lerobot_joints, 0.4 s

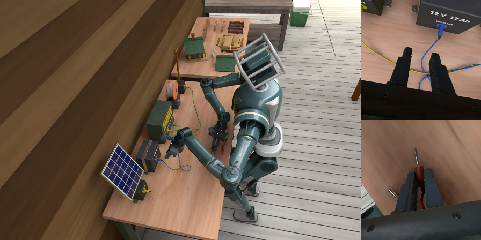R joints 76 -2 -102 119 -134 72 62, 246 157 39, 21 45 -87, 92 -40 1, 12. L joints 71 81 -62 121 -107 76 40, 465 365 184, 52 1 -86, 0 -100 -1, 27. Torso joints 386. Base. Camera 76 1189 1298, 24 -68 -69, -96 -25 -9
{"right_j1.pos": 76.1, "right_j2.pos": -2.1, "right_j3.pos": -102.2, "right_j4.pos": 118.8, "right_j5.pos": -134.0, "right_j6.pos": 71.5, "right_j7.pos": 61.6, "right_grip.pos": 11, "left_j1.pos": 71.5, "left_j2.pos": 81.3, "left_j3.pos": -61.8, "left_j4.pos": 120.5, "left_j5.pos": -107.3, "left_j6.pos": 75.8, "left_j7.pos": 39.6, "left_grip.pos": 24, "t1.pos": 385.9, "forward.pos": 0.0, "left.pos": 0.0, "turn_left.pos": 0.0}

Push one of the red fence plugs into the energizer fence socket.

{"right_j1.pos": 79.7, "right_j2.pos": 3.7, "right_j3.pos": -94.8, "right_j4.pos": 123.3, "right_j5.pos": -130.9, "right_j6.pos": 81.6, "right_j7.pos": 72.2, "right_grip.pos": 0, "left_j1.pos": 71.4, "left_j2.pos": 81.3, "left_j3.pos": -61.8, "left_j4.pos": 120.6, "left_j5.pos": -107.4, "left_j6.pos": 75.7, "left_j7.pos": 39.7, "left_grip.pos": 24, "t1.pos": 386.5, "forward.pos": 0.1, "left.pos": 0.0, "turn_left.pos": 0.0}
